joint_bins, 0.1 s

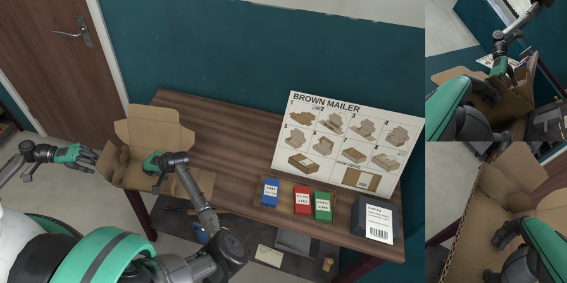R joints 39 28 -59 86 63 -50 -48, 463 -6 798, 19 0 -98, 11 99 2, 40, tips 14 22 124, 23 79 125, 7 75 125, -10 40 64, -21 39 58. L joints -3 29 3 85 110 -75 -96, 396 202 841, 21 -63 -75, -23 71 -67, 45, tips 15 -17 124, 23 -77 125, 6 -77 126, -10 -40 66, -22 -39 60. Torso joints 323. Base. Camera -8 -387 1737, 58 21 -79, 33 -95 -1

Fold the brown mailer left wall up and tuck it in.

128 128 128 128 128 128 128 114 128 128 128 128 128 128 128 128 128 128 128 128 128 128 128 139 127 122 121 128 121 129 120 128 128 128 128 128 128 128 128 128 128 128 128 128 128 128 128 128 128 128
